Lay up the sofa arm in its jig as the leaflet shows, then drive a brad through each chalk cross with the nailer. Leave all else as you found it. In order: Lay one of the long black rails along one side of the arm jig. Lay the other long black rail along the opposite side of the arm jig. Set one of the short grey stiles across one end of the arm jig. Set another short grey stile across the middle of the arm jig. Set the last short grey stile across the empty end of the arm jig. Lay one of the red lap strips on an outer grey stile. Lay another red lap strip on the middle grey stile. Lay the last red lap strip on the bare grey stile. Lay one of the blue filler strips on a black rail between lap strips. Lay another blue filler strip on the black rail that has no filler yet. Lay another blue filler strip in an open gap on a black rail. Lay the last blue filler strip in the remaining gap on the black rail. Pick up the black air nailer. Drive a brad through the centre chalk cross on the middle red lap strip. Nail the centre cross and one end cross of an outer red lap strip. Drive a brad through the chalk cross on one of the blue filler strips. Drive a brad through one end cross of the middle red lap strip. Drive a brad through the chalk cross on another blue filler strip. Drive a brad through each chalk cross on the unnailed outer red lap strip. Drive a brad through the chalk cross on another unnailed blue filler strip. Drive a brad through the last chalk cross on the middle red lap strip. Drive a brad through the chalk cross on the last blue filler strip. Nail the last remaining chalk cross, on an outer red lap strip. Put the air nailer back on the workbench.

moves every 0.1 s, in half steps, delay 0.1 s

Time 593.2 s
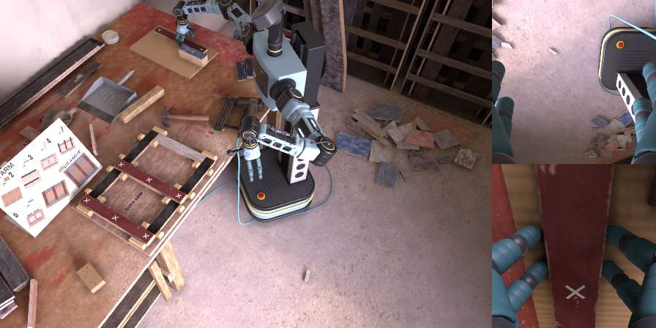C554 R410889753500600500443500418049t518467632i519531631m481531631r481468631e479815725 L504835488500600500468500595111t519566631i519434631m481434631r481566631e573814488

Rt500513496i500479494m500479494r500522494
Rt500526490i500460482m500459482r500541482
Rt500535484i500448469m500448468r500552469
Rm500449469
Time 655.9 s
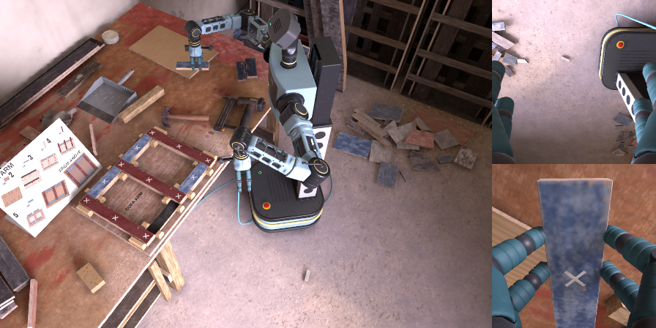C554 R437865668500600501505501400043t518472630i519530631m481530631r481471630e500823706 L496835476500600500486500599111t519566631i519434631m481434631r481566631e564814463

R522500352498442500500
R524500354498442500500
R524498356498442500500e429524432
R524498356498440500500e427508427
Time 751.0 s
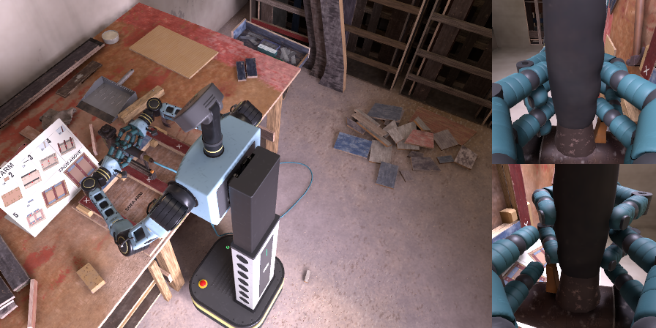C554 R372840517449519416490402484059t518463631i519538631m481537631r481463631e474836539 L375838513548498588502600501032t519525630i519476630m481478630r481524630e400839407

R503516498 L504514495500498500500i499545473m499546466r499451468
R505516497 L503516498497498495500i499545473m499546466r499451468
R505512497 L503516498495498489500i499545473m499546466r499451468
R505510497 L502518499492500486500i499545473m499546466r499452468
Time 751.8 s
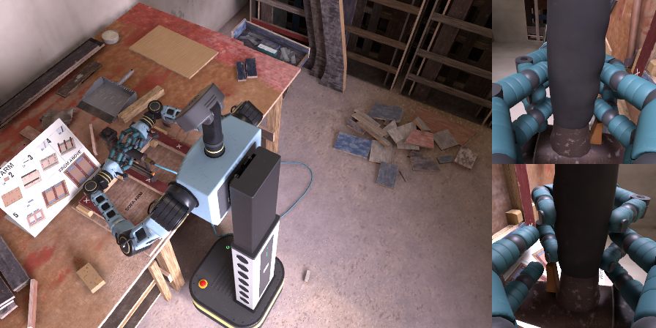C554 R373844516449519416490402484059t518463631i519538631m481537631r481463631e473837539 L376842513547498588508600499032t518525630i519476630m481476630r481522630e401840407

Rt500512500i500488499m500488500r500512500 L500506500i499545473m499549465r499454469
Rt500512500i500488500r500512500 Li499545473m499549465r499454469
Rt500511500i500488500m500488500r500512500 Li499545473m499549465r499454469
Rt500503499i500492499m500492499r500509499 Li499545473m499549465r499454469
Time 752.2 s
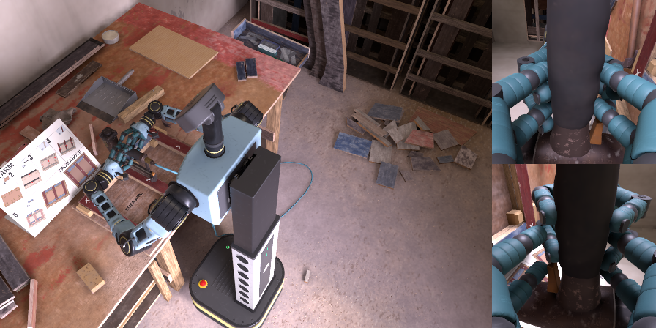C554 R373844516449519416490402484042t518474631i519531631m481531631r481467632e473837539 L376843513547497588508600499032t518525630i519476630m481476630r481522630e401840408

Rt500512496i500474492m500474492r500528492 Li499545473m499549465r499454469
Rt500523489i500457480m500457479r500545479 Li499545473m499549465r499454469
Rt500528485i500450470m500450469r500552469 Li499545473m499549465r499454469
Rt500524488i500455475m500455474r500544476 Li499545473m499549465r499454469
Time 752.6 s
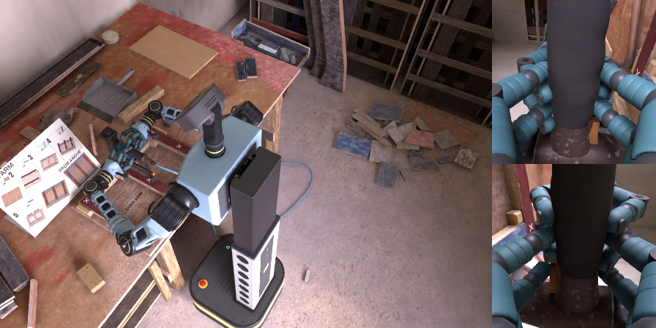C554 R373844516449519416490402484033t518479629i519528631m481528631r481473631e473837539 L376843513547498588507600499032t518525630i519476630m481476630r481522630e401840408

R499498503t500511496i500477492m500477492r500521493 L500498500496500498500i499545473m499549465r499454469
R499492503t500499501i500501500m500501500r500498500 L500490500500500504500i499545473m499549465r499454469
R499482503t500497501i500503500m500503500r500496500 L500476500505500509500i499545473m499549465r499454469
R499468503t500495501i500504500m500504500r500497500 L502462499506500510500i499546472m499549464r499454468
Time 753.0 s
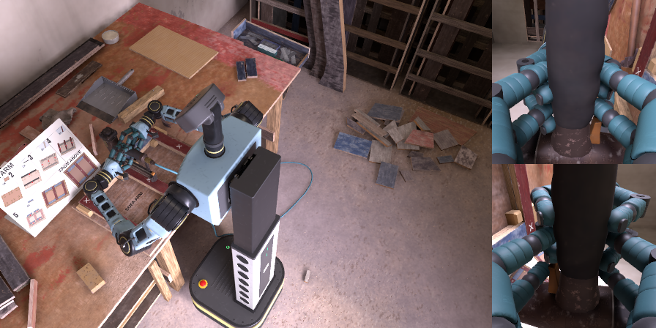C554 R372843516449519416490402484037t518478629i519531631m481531631r481467631e473837539 L375842513547498588505600500032t518525630i519476630m481477630r481523630e401840407

R506464510t500486501i500509500m500509500r500495500 L509458506t501467484i498546472m499548464r499453468
R517466520t500486501i500508500m500508500r500495500 L516458518503500505500i498545472m499547465r499452468
R536476544t500490501i500503500m500504500r500495500 L533470543i498545472m499546465r499452467e496496524
R550486570r500499500 L551480572i498545473m499546466r499451468e501496544
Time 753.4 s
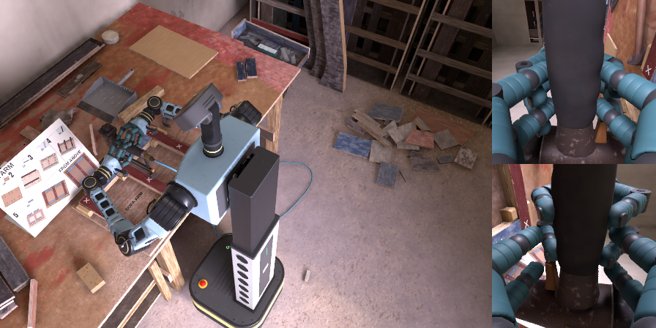C554 R374838519449519416490402484058t518464631i519538631m481538631r481461631e475836541 L377837516547498588502600501032t519525630i519476630m481478630r481524630e400840408

R562494594r500501500 L563488592i499545473m499546466r499451468
R565498603r500502500 L567492602i499545473m499546466r499451468
R560506590 L560500590i499545473m499546466r499451468
R545514566 L546508568i499545473m499546466r499451468
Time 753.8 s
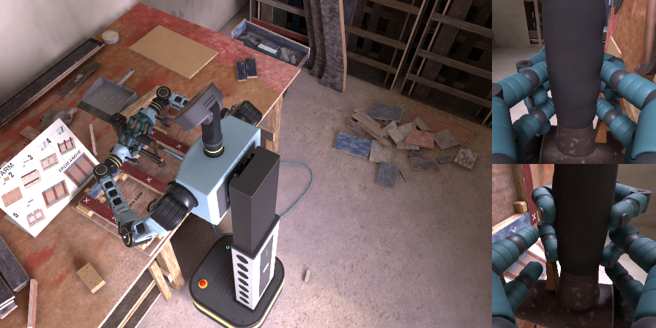C554 R383838535449519416490402484059t518463631i519537631m481537631r481462631e480835547 L386836532548498588502600501032t519525630i519476630m481478630r481525630e402839418

R530514538 L531510540i499545473m499546466r499451468
R515510517 Li499545473m499546466r499451468
L507500503i499545473m499546466r499451468
Li499545473m499546466r499451468
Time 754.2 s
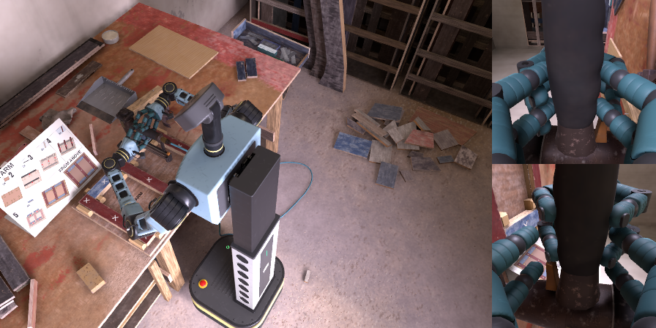C554 R387840541449519416490402484059t518463631i519537631m481537631r481462631e482834548 L390838537548498588502600501032t520525630i519476630m481479630r481525630e404839422

Li499545473m499546466r499451468
Li499545473m499546466r499451468
Li499545473m499546466r499451468
Li499545473m499546466r499451468
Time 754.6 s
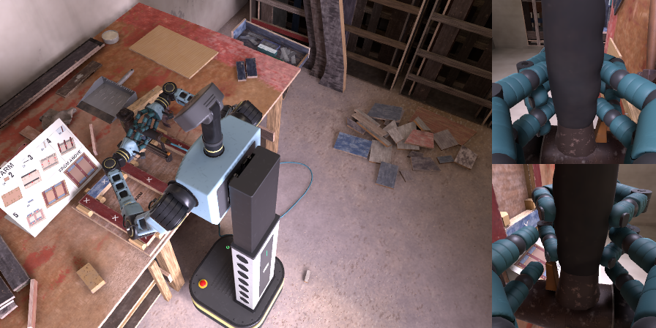C554 R387840541449519416490402484059t518463631i519537631m481537631r481462631e481834548 L390839537547498588502600501032t520525630i519476630m481479630r481525630e404839422

R502498492 L501492495
hold
hold
hold
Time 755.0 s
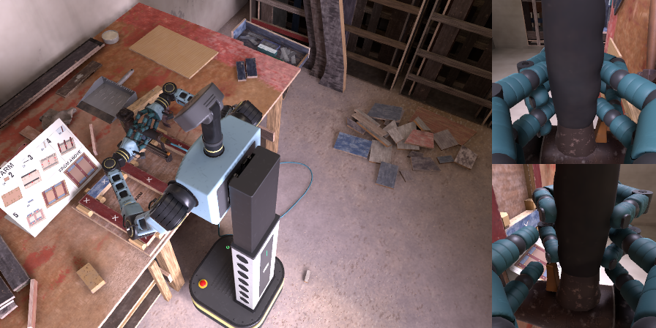C554 R387840540449519416490402484059t518463631i519537631m481537631r481462631e482834548 L390838537547498588502600501032t520525630i519476630m481479630r481525630e404839422

hold
R501506497 L501502495
R501512497 L501510495503500501500
R502516496 L502516496501500497500
R504514495 L501516497498500492500
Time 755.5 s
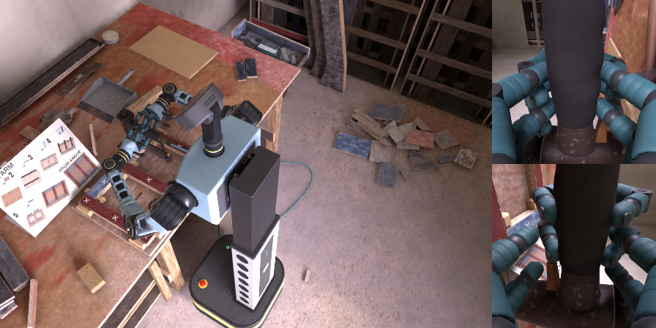C554 R386842541449519416490402484059t518463631i519537631m481537631r481462631e481834548 L390840537548498588503600501032t520525630i519476630m481479630r481525630e404840423

R504510495 L502514496494500490500
R504508495 L501518497492498486500r499451467
R501506497 L501514497493500488500
Li499545473m499548465
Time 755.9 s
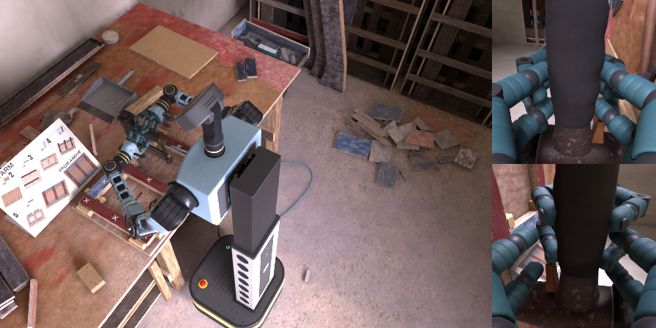C554 R387844540449519416490402484058t518463631i519537631m481537631r481462631e481834547 L390842537547497588508600499032t519525630i519476630m481476630r481523630e405840423

Li499546472m499548464r499454468
Rt500506500i500494500m500494500r500506500
Rt500512500i500488500m500488500r500512500 L499506498
Rt500512500i500488500m500488500r500512500
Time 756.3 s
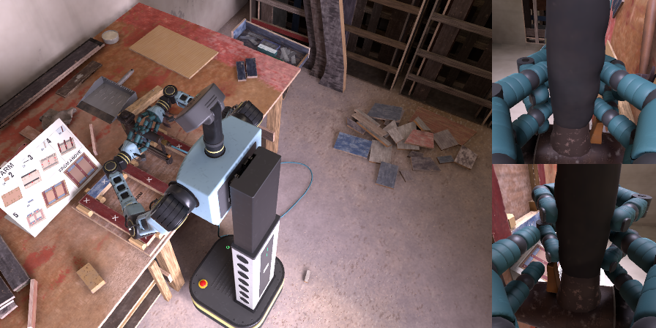C554 R387844540449519416490402484049t518468631i519533631m481533631r481467631e481834547 L390842537547497588508600499032t519525630i519476630m481476630r481522630e405840424

Rt500504500i500499500m500495500r500501500
Rt500505498i500486497m500487497r500515497
Rt500516494i500467488m500469489r500534488
Rt500528487i500452474m500453475r500550474
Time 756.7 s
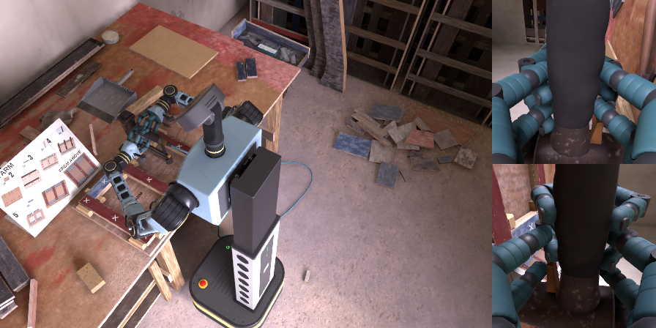C554 R387844540449519416490402484035t518478629i519529631m481528631r481470631e481834547 L390842537548497588508600499032t519525630i519476630m481476630r481522630e405840424

Rt500526487i500451470m500452471r500551470
Rt500520491i500461481m500462481r500538482
R501496502t500506498i500486496m500486496r500513496 L498496497498498501500
R499490503t500498500i500501500m500501500r500498500 L498486497502498508500
R499478503t500496500i500503500m500503500r500496500 L498472497506500510500
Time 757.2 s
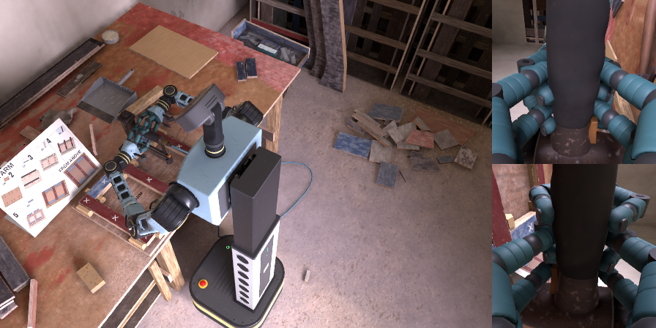C554 R387844540449519416490402484034t518479628i519529631m481528630r481471630e481834547 L390842537547497588506600500032t519525630i519476630m481477630r481523630e405840423

R502466503t500494501i500504500m500504500r500498500 L501460497506500510500
R509464511t500487502i500508500m500508500r500495500 L508458509
R522468524r500495500 L521460522e492488517
R539480549t500492501i500504500m500504500r500495500 L540472550e499484540
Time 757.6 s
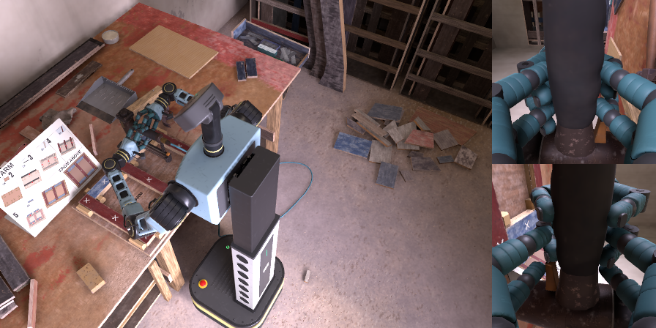C554 R387839542449519416490402484050t518469630i519535631m481535631r481464631e482833549 L390838538547498588502600502032t520525630i519476630m481478630r481524630e404839423

R553490575r500499500 L554482577
R563496595r500502500 L563490595
R563500600t500499500 L565494599
R554506582 L556502581
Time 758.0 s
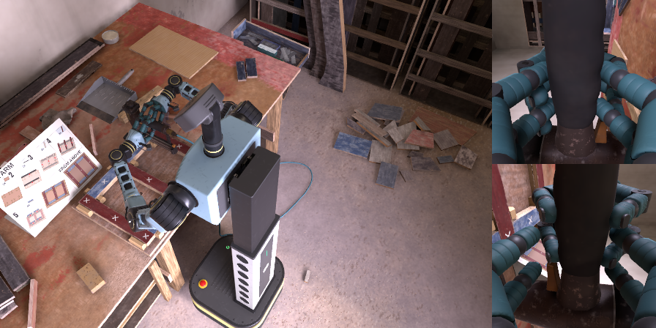C554 R395838554449519416490402484058t518464631i519538631m481537631r481462631e484830554 L398836551547497588502600502032t520525630i519476630m481478630r481525630e407836434

R539514556 L542510557
R524512528 L525510529
hold
hold
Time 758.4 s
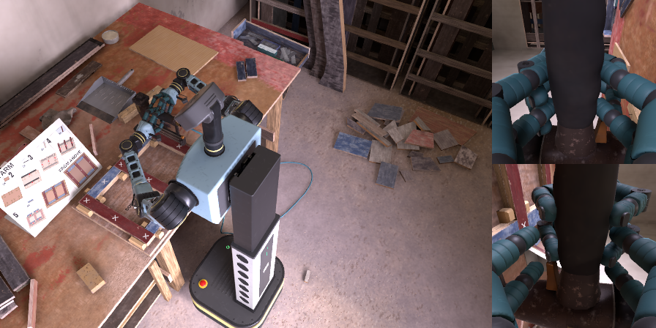C554 R401840564449518416490402484058t518464631i519538631m481537631r481463631e484827556 L404838561547497588502600502032t520525630i519476630m481479630r481525630e410833442

hold
hold
hold
hold
